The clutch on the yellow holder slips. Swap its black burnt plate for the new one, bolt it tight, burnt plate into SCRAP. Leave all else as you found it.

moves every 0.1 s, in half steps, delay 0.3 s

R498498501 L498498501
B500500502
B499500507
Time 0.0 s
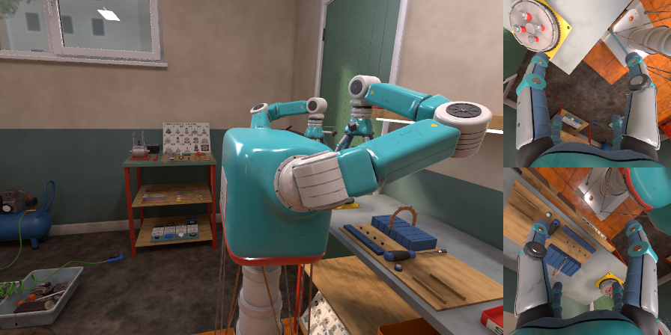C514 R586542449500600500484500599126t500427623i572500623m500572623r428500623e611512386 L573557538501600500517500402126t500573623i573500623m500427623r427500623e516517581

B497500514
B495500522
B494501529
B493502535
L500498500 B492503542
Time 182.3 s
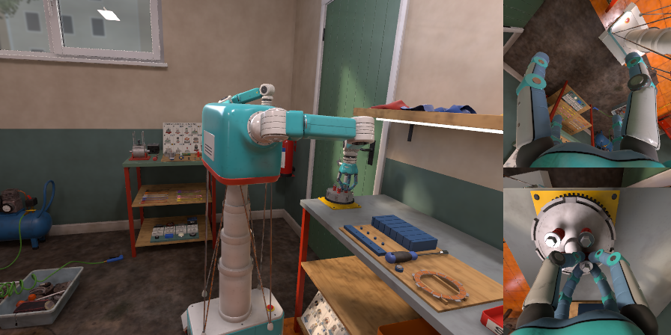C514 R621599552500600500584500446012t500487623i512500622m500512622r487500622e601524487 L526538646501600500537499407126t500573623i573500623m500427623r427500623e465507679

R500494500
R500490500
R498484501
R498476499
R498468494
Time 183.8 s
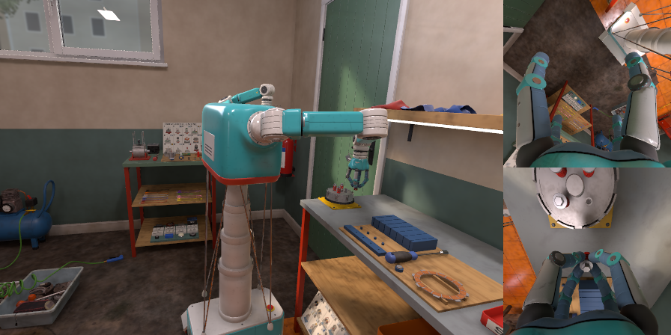C514 R625589528500600500584500446012t500487623i512500622m500512622r487500622e602516463 L526538645501600500537499407126t500573623i573500623m500427623r427500623e465507679

R516498410e478486431
R516500412e479488442
R515500415e475490441
R515506421
R513510430
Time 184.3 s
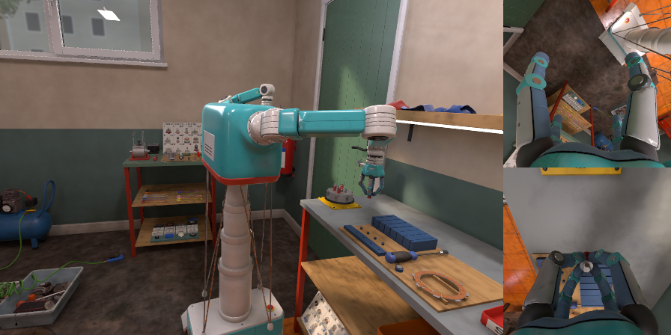C514 R629590503500600500584500446012t500487622i512500622m500512622r487500623e596513444 L526538645501600500537499407126t500573623i573500623m500427623r427500623e465507679

R511516438
R508520448
R507520459i495499498m499494497r507499497
R505518467
R503508480
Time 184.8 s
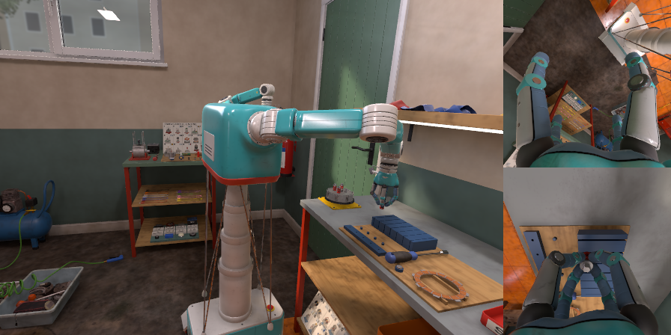C514 R633594485500600500584500446012t500487622i512500622m500512622r487500623e591514433 L526538645501600500537499407126t500573623i573500623m500427623r427500623e465508679

hold
hold
R498498501
R498500501
R499508498
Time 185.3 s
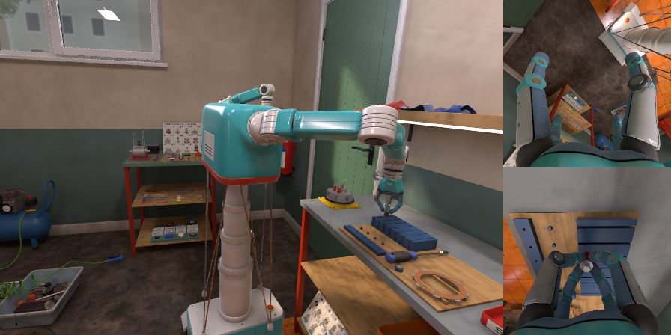C514 R634597480500600500584500446012t500487622i512500623m500512622r487500622e590515431 L526538646501600500537499407126t500573623i573500623m500427623r427500623e465508679

R500516494
R502520491
R500522494
R499518496
R499510498
R500504500
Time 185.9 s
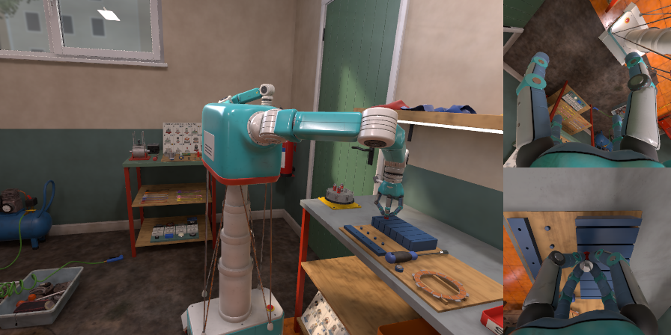C514 R634601479500600500584500446012t500487622i512500623m500512622r487500622e590517431 L526538645501600500537499407126t500573623i573500623m500427623r427500623e465508679

Ri495499498m499494497r506499497
Ri495499498m499494497r506499497
Ri495499498m499494497r506499497
Rt500504498i496499498m499496498r505499498
Rt500501499i499500499m500498499r502500499
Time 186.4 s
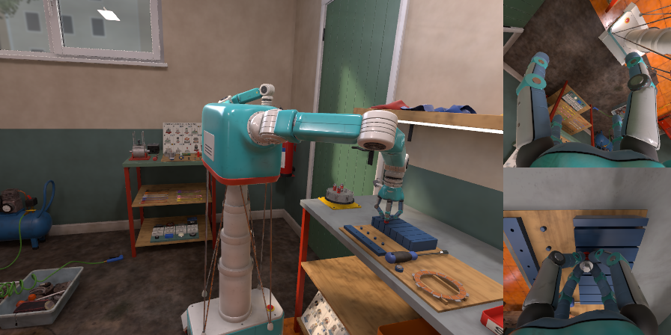C514 R634603479500600500584500446011t500487622i512500623m500512622r487500622e590518431 L525538646501600500537499407126t500573623i573500623m500427623r427500623e465508679

Rt500499500i501500500m500501500r499500500
Rt500498500i502500500m500502500r498500500
Rt500497500i503500500m500503500r497500500
Rt500496500i504500500m500504500r496500500
Rt500497500i505500500m500504500
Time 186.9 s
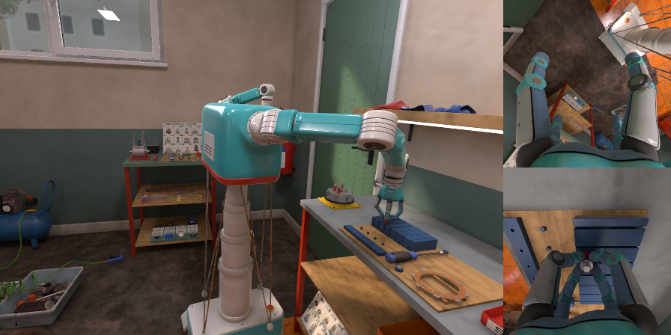C514 R634603479500600500584500446015t500485622i514500623m500514622r485500623e590518431 L526538646501600500537499407126t500573623i573500623m500427623r427500623e465508679

Rr497500500
Rt500499501m500503501
Rt500499501r498500501
Rt500499501
Rt500499500
hold
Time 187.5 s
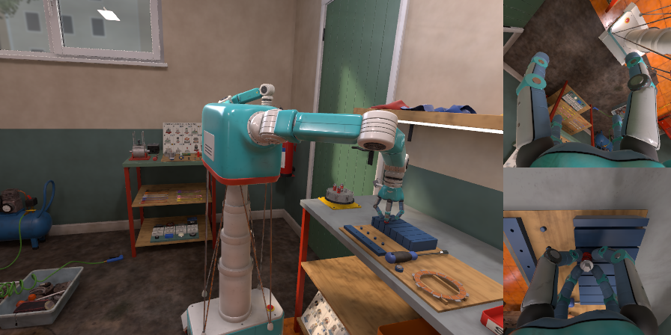C514 R634604479500600500584500446025t500481623i519500623m500519623r480500623e590518431 L526538645501600500537499407126t500573623i573500623m500427623r427500623e465508679

R498496499t500501499m500499499r502500499
R498486499t500501500m500499500r501500500
R500474500
R499462504
R496456509
R491458526
R483464542
R479474564e517490530
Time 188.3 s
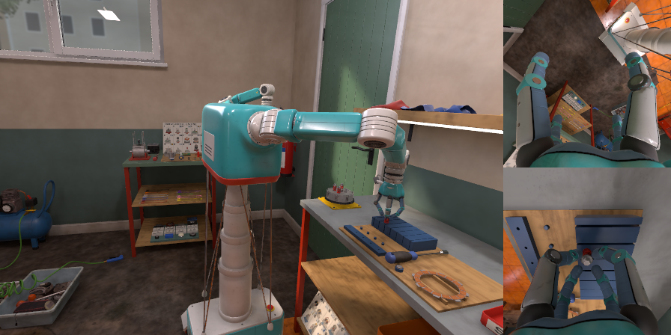C514 R634598480500600500584500446023t500481623i519500623m500518623r481500623e590515430 L526538645501600500537499407126t500573623i573500623m500427623r427500623e465508679

R475482578e522492541
R470488585
R469492588
R470496590
R470498590
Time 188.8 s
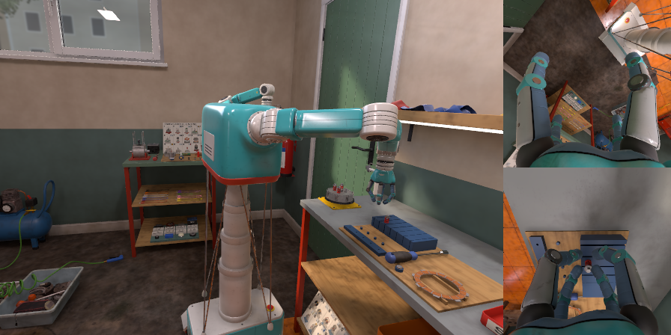C514 R629591496500600500584500446023t500482623i519500623m500518623r481500623e594513439 L526538646501600500537500407126t500573623i573500623m500427623r427500623e465508679

R470496590
R469496588
R469498588e515506573
R472498589e510502578
R472496589
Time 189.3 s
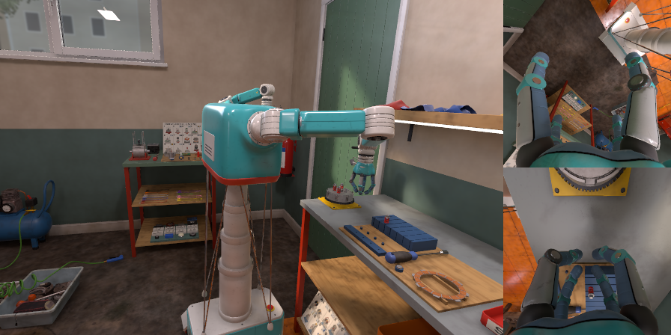C514 R621590521500600499584500446023t500482623i519500623m500518623r481500623e601515457 L526538646501600500537499407126t500573623i573500623m500427623r427500623e465508679

R470498590
R469498586
R471502579
R477510565
R484518546
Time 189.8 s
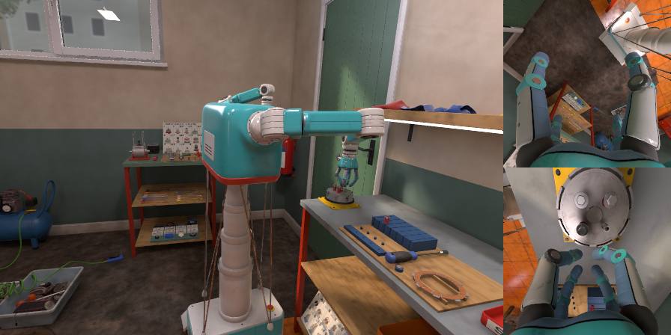C514 R613590546500600499584500446023t500482623i519500623m500518623r481500623e602517480 L526538646501600500537500407126t500573623i573500623m500427623r427500623e465507679

R491526526
R495530510
R499526502
R498518499
R498508499
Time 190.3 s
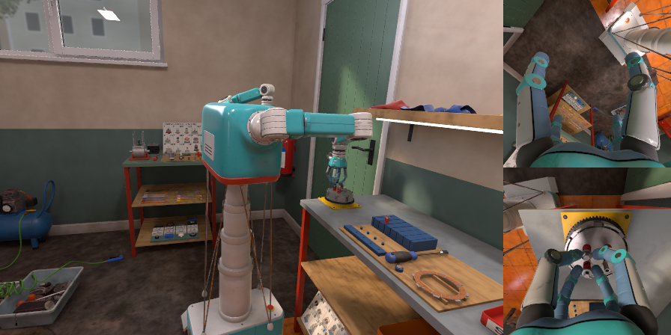C514 R609596559500600499584500446023t500482623i519500623m500518623r481500623e600522491 L526538646501600500537499407126t500573623i573500623m500427623r427500623e465507679

Rm500501500
hold
hold
Rt500505501i496500501m500497501r506500500
Rt500505500
Rt500505500i496500500m500496501
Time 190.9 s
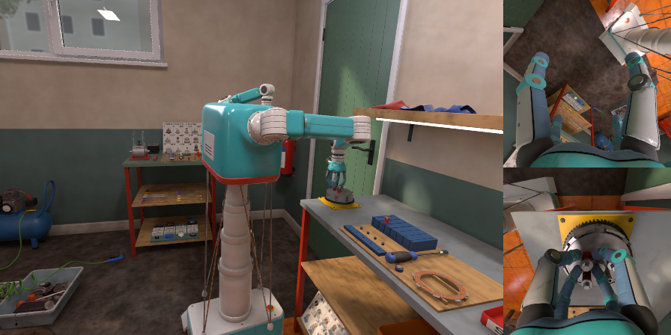C514 R609599559500600500584500446023t500481623i519500623m500518622r481500623e600524491 L526538646501600500537499407126t500573623i573500623m500427623r427500623e465507679

Rt500502499i498500499m500499500r502500499
Rt500505498i494500497m500495498r506500497
Rt500506497i492500496m500494497r509500496
Ri492500497m500493497
Rr507500497
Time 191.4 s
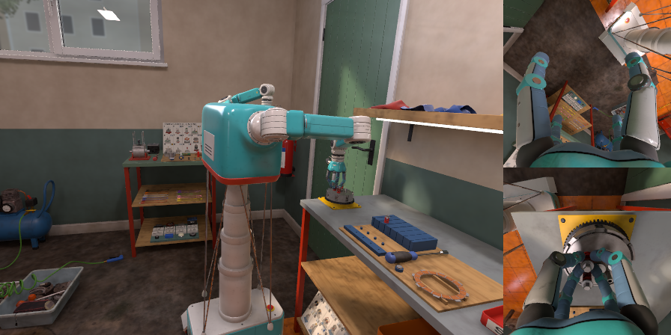C514 R609599559500600500584500446014t500487623i515500623m500514623r487500623e600524491 L526538646501600500537499407126t500573623i573500623m500427623r427500623e465507679

Rt500505498
hold
hold
R500494500
R500490500
R499480498
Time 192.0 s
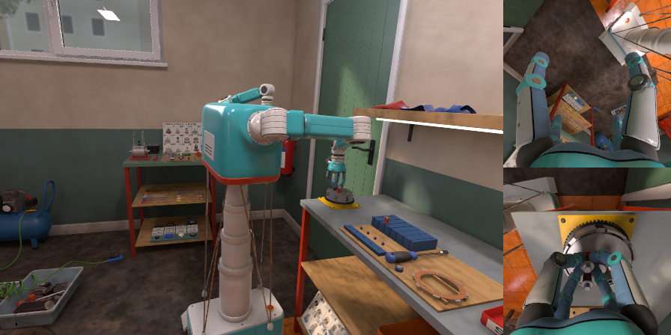C514 R609599559500600500584500446012t500488623i513500622m500513622r488500622e600524491 L526538646501600500537499407126t500573623i573500623m500427623r427500623e465507679

R499472498
R502466493
R506462484
R515468465
R524476445
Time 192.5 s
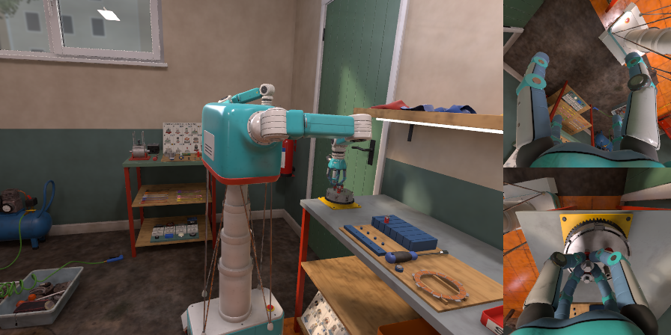C514 R609593558500600500584500446011t500488623i513500622m500513622r488500623e601521490 L526538646501600500537499407126t500573623i573500623m500427623r427500623e465507679

R531488427
R536496415
R539498412
R539498410
R539498410
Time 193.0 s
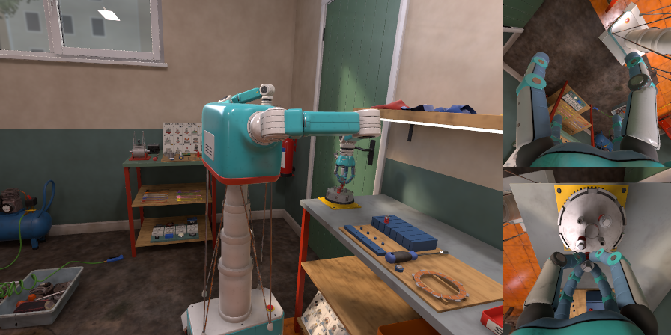C514 R616589542500600500584500446011t500488623i513500622m500513622r488500623e602517474 L526538646501600500537499407126t500573623i573500623m500427623r427500623e465507679

R539500410e489492432
R539498410e488490435
R539498410e484492438 Le500502500
R541498409i493501496r507501497e484496444
R539500412e480498445
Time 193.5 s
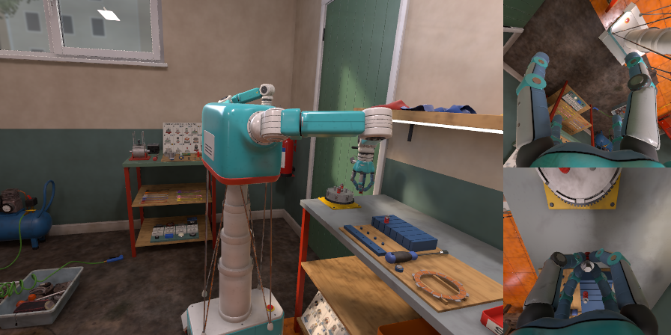C514 R627590517500600500585500447011t500488623i513500622m500513622r488500623e600515454 L526538646501600500537499407126t500573623i573500623m500427623r427500623e465507679

R538500416e483498455
R533506420e485502463
R531510427
R527520434
R521526450
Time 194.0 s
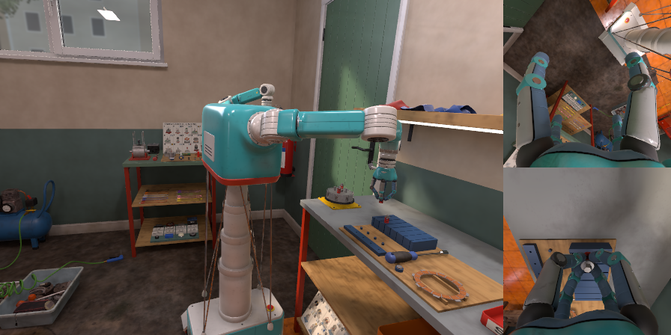C514 R639591491500600500584500446011t500488623i513500622m500513622r488500623e595514440 L526538645501600500537499407126t500573623i573500623m500427623r427500623e465507679

R515530465
R507534481
R502532493
R499526498i494501497r507501496
R499518498
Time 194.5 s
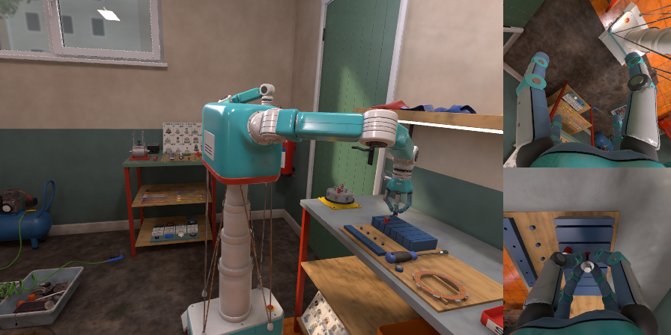C514 R643599481500600500584500446011t500488623i513500622m500513622r488500623e594518437 L526538645501600500537499407126t500573623i573500623m500427623r427500623e465507679

Ri494501497r507501496
R498500501i493501497r507501497
Ri493501497r507501497
Ri493501497r507501497
Rt500503499i495501498m500496498r505501498
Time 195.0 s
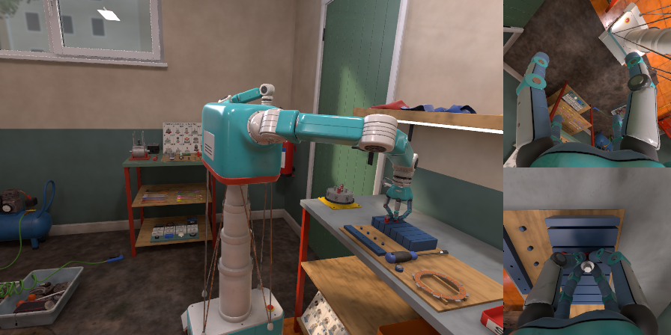C514 R643603481500600500584500446011t500488623i513500622m500513622r488500622e594521437 L525538646501600500537499407126t500573623i573500623m500427623r427500623e465507679

Rt500501499i498500499m500498499r502500499
Rt500499500i501500500m500501500r499500500
Rt500498500i502500500m500502500r498500500
Rt500497500i503500500m500503500r497500500
Rt500496500i504500500m500504500r496500500
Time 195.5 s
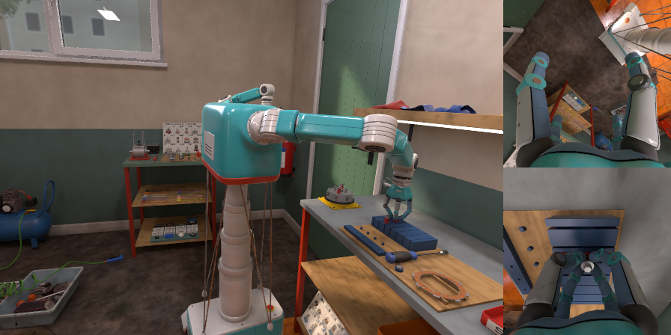C514 R643603481500600500584500446013t500488623i514500622m500514622r487500623e594521437 L526538646501600500537499407126t500573623i573500623m500427623r427500623e465507679

Rt500495500i505500500m500504500r495500500
Rt500496500i503500500
Ri502500501m500502501
Rt500498500r498500500
hold
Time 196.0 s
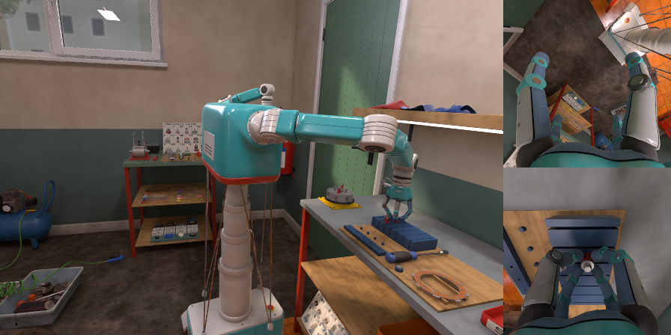C514 R643604481500600500584500446026t500481623i519500623m500520623r481500623e594521437 L526538646501600500537499407126t500573623i573500623m500427623r427500623e465507679

hold
R499486498t500502500i497500499m500496499r503500500
R499474498t500506498i492500497m500491497r508500497
R499464502t500501500i497500499m500497499r502500500
R496460507i502500501m500502501r498500501
R489460520
R482464532
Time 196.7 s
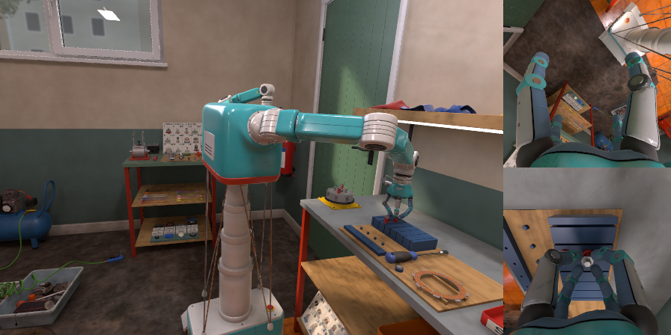C514 R643599481500600500584500447017t500484622i515500621m500514622r485500621e594519437 L526538645501600500537499407126t500573623i573500623m500427623r427500623e465507679

R475470551
R468480563
R465488573
R462492578e515494539
R461494580
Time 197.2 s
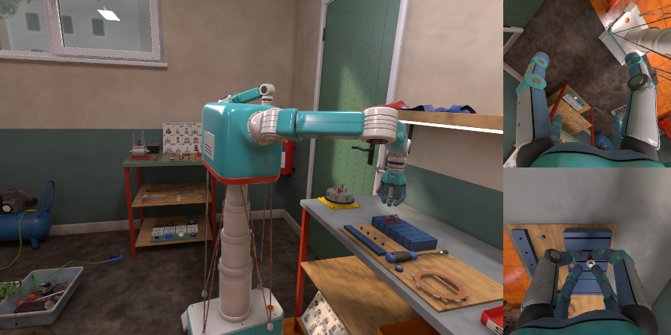C514 R637591494500600500584500446023t500482623i519500623m500518623r482500623e595515439 L526538646501600500537499407126t500573623i573500623m500427623r427500623e465507679

R461496580
R461496580
R460496578
R461498580
R461498582
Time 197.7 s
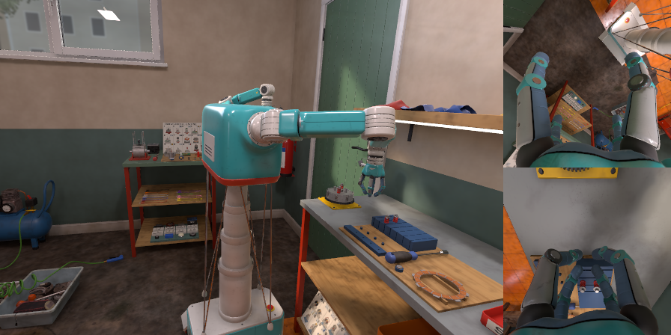C514 R628590514500600500584500446023t500482623i519500623m500518623r482500623e599515452 L526538645501600500537499407126t500573623i573500623m500427623r427500623e465508679

R461496580
R460498578
R461500574
R465502568e499502563
R474510553
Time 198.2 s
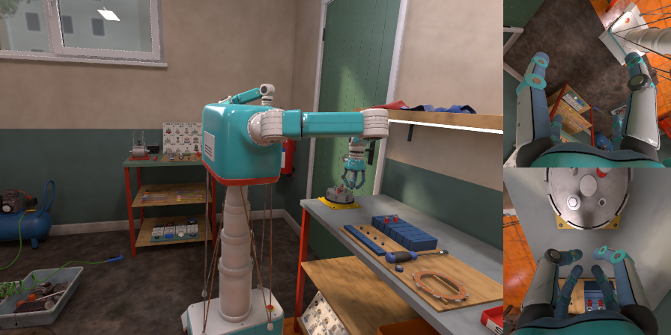C514 R617590537500600499584500446023t500482623i519500623m500518623r481500623e602517470 L526538645501600500537499407126t500573623i573500623m500427623r427500623e465508679

R481520537
R488528518
R495528506
R498524501
R498518501
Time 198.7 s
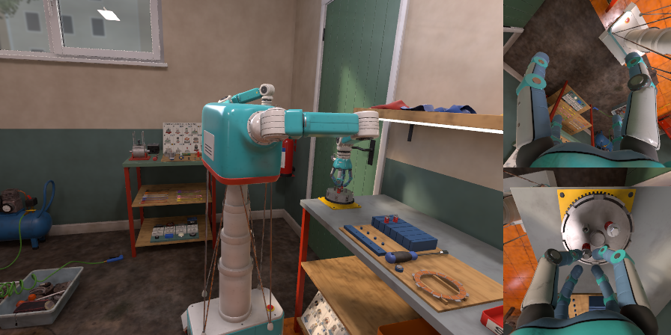C514 R611596550500600499584500446023t500482623i519500623m500518623r481500623e602520482 L526538646501600500537499407126t500573623i573500623m500427623r427500623e465507679

hold
R498502499
hold
hold
Rt500503500i498500501m500495500r504500500
Rt500504500i497500501r505500500
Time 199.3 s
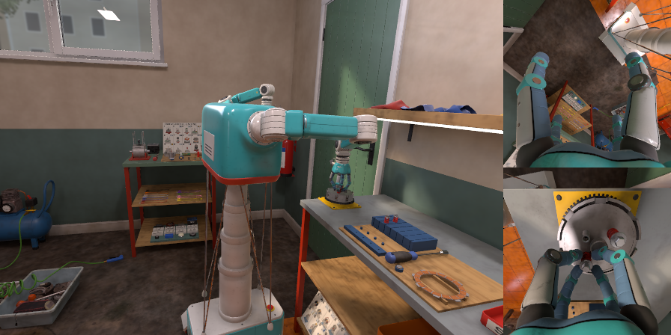C514 R611599550500600500584500446023t500482623i518500622m500518623r481500623e602523483 L526538646501600500537499407126t500573623i573500623m500427623r427500623e465507679

Ri496500501m500495500r505500500
Rt500501500i499500500m500498499r501500499
Rt500503499i495500498m500493497r506500497
Rt500504498i495500497m500493496r507500496
Ri495500498m500493497r507500497
Rt500504498i495500498
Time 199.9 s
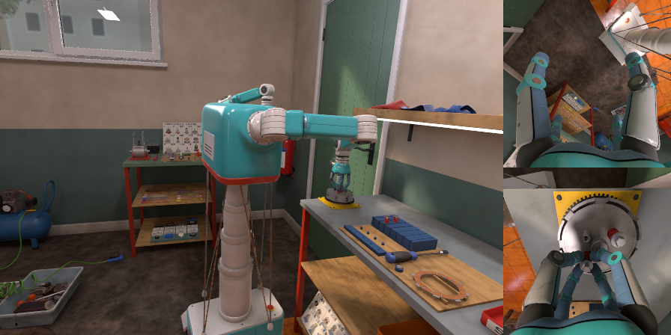C514 R611599550500600500584500446014t500485623i514500622m500513623r486500623e602523483 L526538645501600500537499407126t500573623i573500623m500427623r427500623e465507679

hold
hold
R500494500
R500490500
R499482498
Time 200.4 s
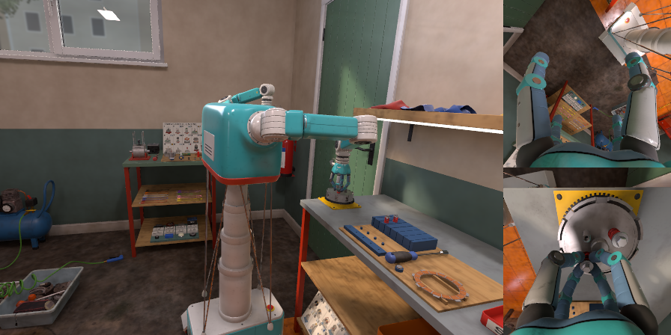C514 R611599550500600500584500446012t500486622i513500622m500512622r487500622e602523483 L526538646501600500537499407126t500573623i573500623m500427623r427500623e465507679

R499476498
R501468496
R503464489
R507466473
R513474457
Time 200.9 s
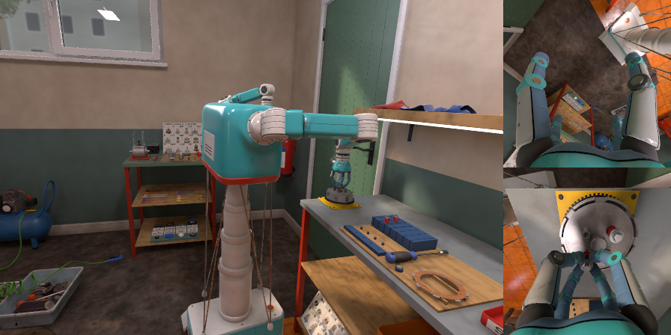C514 R611595550500600500585500447012t500486622i513500622m500512622r487500622e602520482 L526538646501600500537499407126t500573623i573500623m500427623r427500623e465507679

R522484438
R525494422
R528498415
R528498415
R528498415
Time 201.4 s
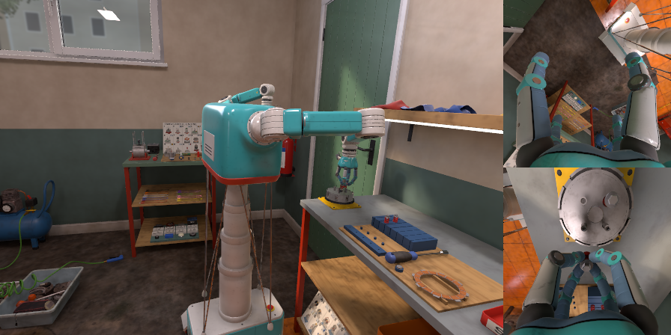C514 R616590536500600500584500446012t500486622i513500622m500512622r487500622e602516468 L526538646501600500537499407126t500573623i573500623m500427623r427500623e465507679

R529498413
R529498413
R527500413e478486438
R525502420
R525506426
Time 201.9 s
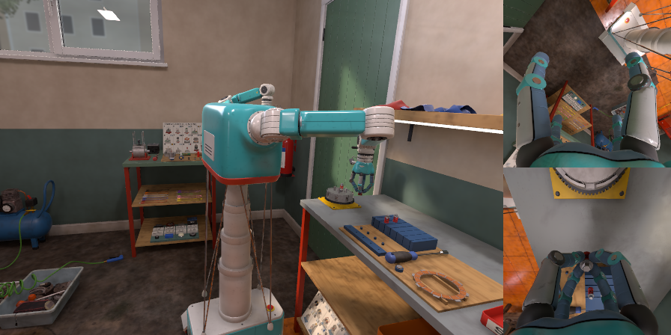C514 R624590512500600500584500446012t500486622i513500622m500512622r487500622e598514448 L526538645501600500537499407126t500573623i573500623m500427623r427500623e465507679

R522514433
R519520443
R514528456
R508532471
R504532484
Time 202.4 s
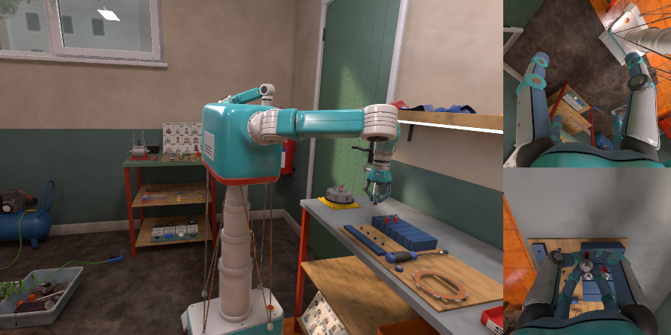C514 R630593492500600500584500446012t500486622i513500622m500512622r487500622e593514436 L526538645501600500537499407126t500573623i573500623m500427623r427500623e465508679

R500530494
R499524498
R500516500
hold
R498500501
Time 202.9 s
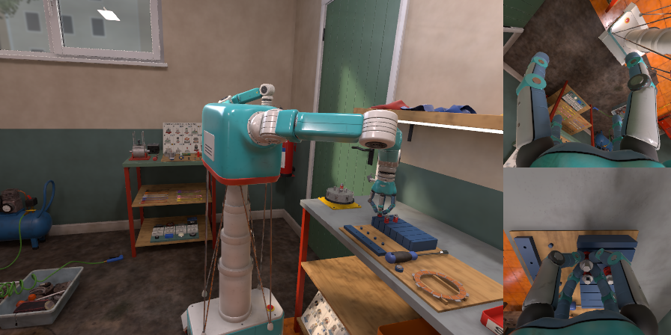C514 R632602488500600500584500446012t500486622i513500622m500512622r487500622e593518436 L526538646501600500537499407126t500573623i573500623m500427623r427500623e465508679

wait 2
Rt500502499i497500499m500497499r503500499
Rt500499500i499500500m500499500r501500500
Rt500498500i502500500m500502500r498500500
Rt500497500i503500500m500503500r497500500
Rt500497500i504500500m500504500r496500500
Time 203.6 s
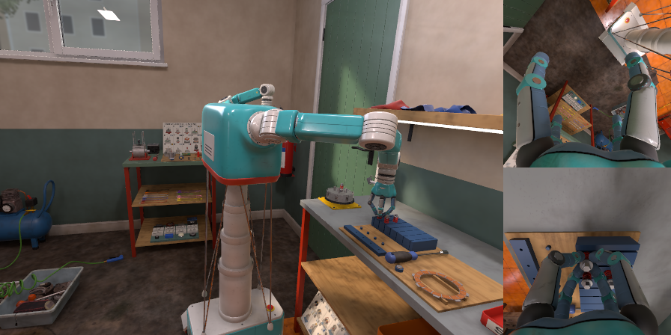C514 R632603488500600500584500446013t500486622i513500622m500512623r487500622e593519436 L526538646501600500537499407126t500573623i573500623m500427623r427500623e465508679

Rt500498500i503500500m500503500r497500500
Rt500498500i503500500m500504500r497500500
Rm500504500
Rt500499501i502500501r498500501
Rt500499501i502500501
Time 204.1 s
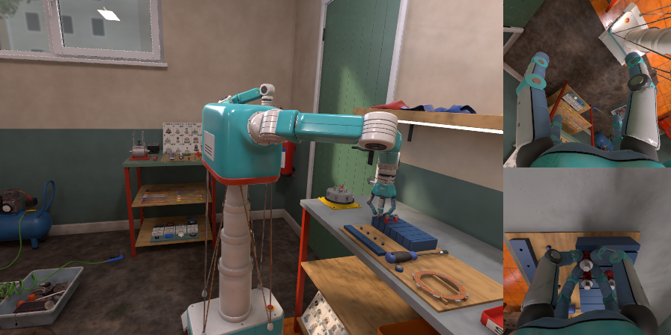C514 R632604488500600500584500446022t500482622i517500622m500517623r482500622e593519436 L526538646501600500537499407126t500573623i573500623m500427623r427500623e465508679

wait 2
R498486499t500501500i499500500r501500500
R498474501i499500500m500499500
R499466502
R498462507
R495460520
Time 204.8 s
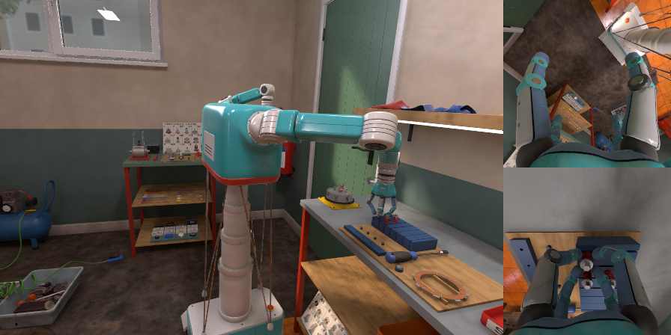C514 R632602488500600500584500446025t500481623i519500623m500519623r481500623e593518435 L526538645501600500537499407126t500573623i573500623m500427623r427500623e465508679

R493464535
R488470553
R485478571e522494546
R483486580e524496555 Le500500500
R483492584
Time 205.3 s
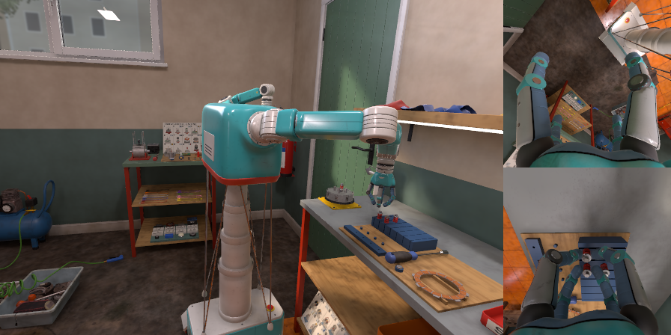C514 R631593494500600500584500446023t500482623i518500623m500519623r482500623e594514439 L526538645501600500537499407126t500573623i573500623m500427623r427500623e465508679

R483496584
R483494584
R481496585
R481498587
R483498586
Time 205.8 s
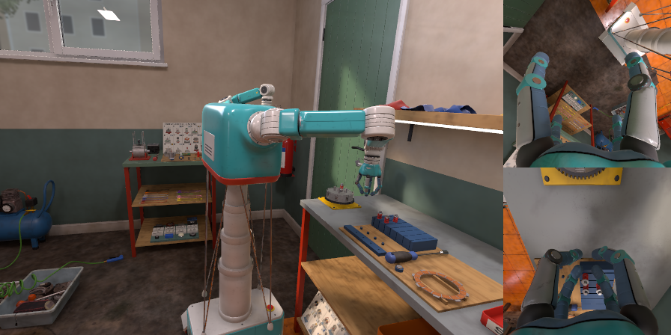C514 R627590517500600500584500446023t500482623i518500623m500519623r482500623e600515456 L526538646501600500537499407126t500573623i573500623m500427623r427500623e465508679

R483498584
R481498585
R481498585
R482498582
R483502571
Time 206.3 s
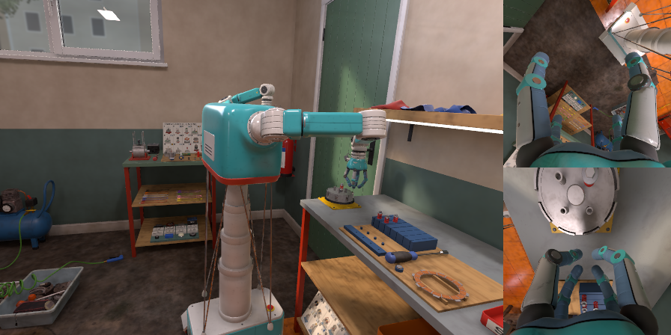C514 R622590541499600499584500446023t500482623i518500623m500519623r482500623e602518476 L526538646501600500537500407126t500573623i573500623m500427623r427500623e465507679

R487512556
R492520538
R495526518
R497528505
R498524501
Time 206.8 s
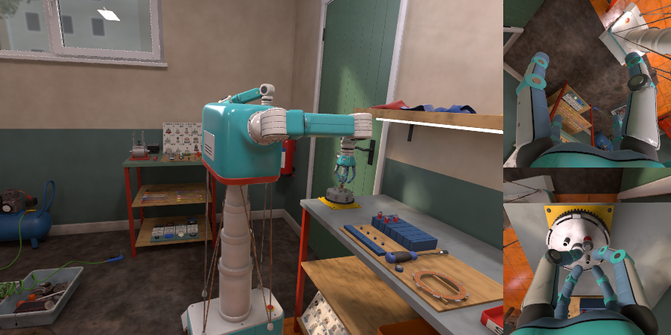C514 R618593560499600499584500446023t500482623i518500623m500519623r482500623e600522494 L526538646501600500537499407126t500573623i573500623m500427623r427500623e465507679

R498516501
R499508498
R499502498
Rr499500500
hold
